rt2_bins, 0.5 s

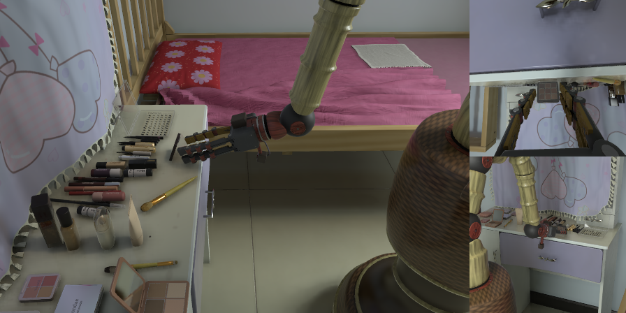R 579 444 33, 73 59 -34, -63 78 -1, 55. Camera -75 952 607, 56 -57 -59, -72 -70 0

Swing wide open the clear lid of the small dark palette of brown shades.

0 127 127 128 125 132 128 159
